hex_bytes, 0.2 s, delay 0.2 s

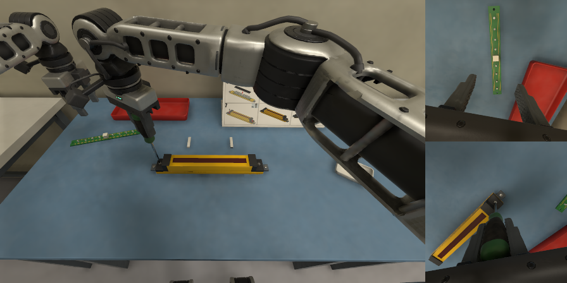R -171 291 298, 1 100 0, -85 0 53, 29. L -401 318 437, 0 100 0, 0 0 100, 63. Base. Head -2 49. Camera 470, 0 75 66, 100 0 0

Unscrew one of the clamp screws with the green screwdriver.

7F27FA8057FE801BEAD338008008008008008006CA800800800800800
